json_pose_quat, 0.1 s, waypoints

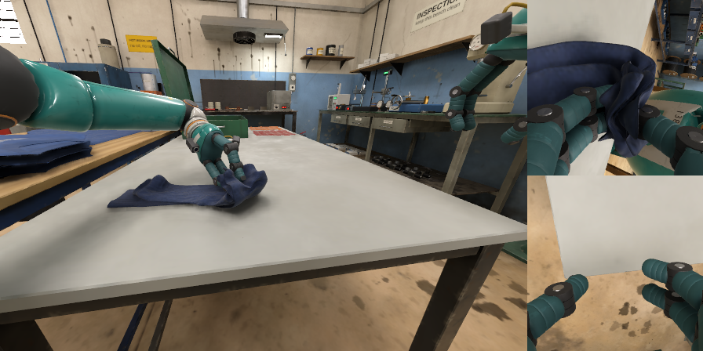R 480 -339 146, 18 0 -98, 97 18 18, 44, tips 0 -31 146, 12 30 146, -12 30 147. L 511 49 47, -67 -59 -45, -33 -31 89, 0, tips 0 11 146, 12 -5 147, -12 -4 147. Base. Head 0 20. Camera 186 0 173, 94 0 -34, 0 -100 0
{"right": {"position": [0.480, -0.339, 0.146], "rotation": [0.068, 0.638, 0.764, 0.060], "gripper": 0.044, "thumb": [0.000, -0.031, 0.146], "index": [0.012, 0.030, 0.146], "middle": [-0.012, 0.030, 0.147]}, "left": {"position": [0.511, 0.049, 0.047], "rotation": [0.477, 0.779, -0.346, -0.216], "gripper": 0.000, "thumb": [0.000, 0.011, 0.146], "index": [0.012, -0.005, 0.147], "middle": [-0.012, -0.004, 0.147]}, "base": [0.000, 0.000, 0.000], "head": [0.000, 0.348]}

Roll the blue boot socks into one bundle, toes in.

{"right": {"position": [0.480, -0.338, 0.145]}, "left": {"position": [0.514, 0.051, 0.047], "rotation": [0.489, 0.771, -0.343, -0.222], "thumb": [0.000, -0.020, 0.126], "index": [0.012, 0.019, 0.133], "middle": [-0.012, 0.021, 0.133]}, "head": [0.002, 0.349]}
